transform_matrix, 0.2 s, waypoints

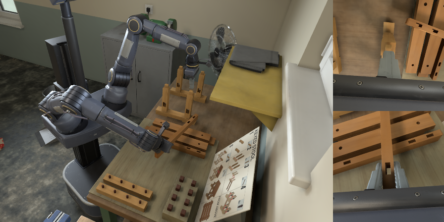R 567 88 110, -9 71 -69, 99 11 -2, 20. L 455 399 256, 9 4 -99, 34 -94 0, 0. Base. Camera 1048 -514 928, -50 60 -62, 74 67 5
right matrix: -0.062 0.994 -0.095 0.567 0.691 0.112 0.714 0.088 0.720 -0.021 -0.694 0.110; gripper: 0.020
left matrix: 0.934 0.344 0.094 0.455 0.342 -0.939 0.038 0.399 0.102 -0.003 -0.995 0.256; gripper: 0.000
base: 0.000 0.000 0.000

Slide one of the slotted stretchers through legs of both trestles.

right matrix: -0.179 0.964 -0.197 0.563 0.653 0.266 0.709 0.100 0.736 -0.002 -0.677 0.098; gripper: 0.000
left matrix: 0.935 0.341 0.097 0.454 0.339 -0.940 0.038 0.399 0.104 -0.003 -0.995 0.256
base: 0.000 0.000 -0.001
